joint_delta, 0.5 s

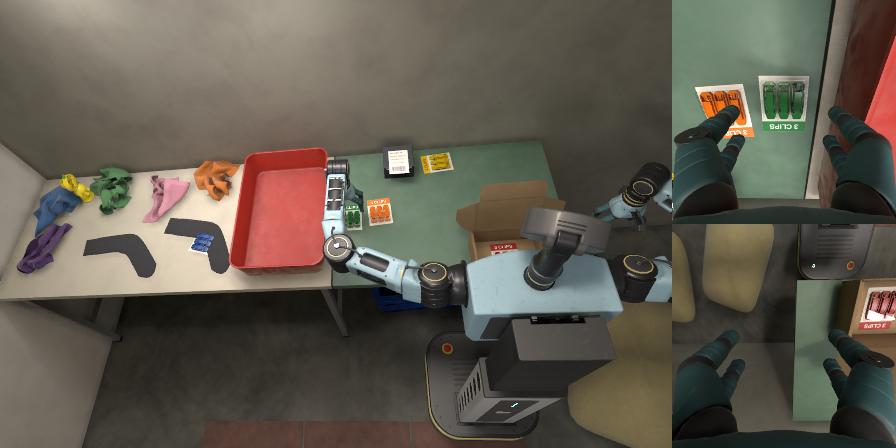R joints 72 95 -53 139 105 -101 -44, 318 -317 216, 0 0 -100, 0 100 0, 93, tips 19 -55 131, 19 54 131, -19 54 131, -19 -54 131. L joints 73 70 -71 74 84 -91 -87, 508 498 108, 0 -1 -100, -1 100 -1, 92, tips 18 54 131, 19 -54 131, -19 -54 131, -19 54 131. Torso joints 666. Base. Camera -322 332 1390, 50 14 -85, 2 -99 -15

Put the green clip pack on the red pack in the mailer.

R500500500500500500500501t500500500i500500500m500500500r500500500 L406458483441488616488497t500499500i500501500m500501500r500499500 B500500500
